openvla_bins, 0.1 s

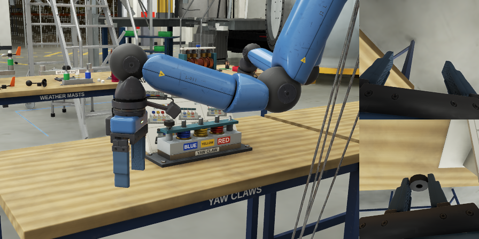R 225 -67 1866, -25 85 46, -73 15 -67, 34. L -100 108 932, -1 97 22, -21 22 -95, 94. Base. Camera 463, 1 -97 -22

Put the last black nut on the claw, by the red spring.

129 124 110 129 130 129 1 128 128 128 128 128 128 255 128 128 128
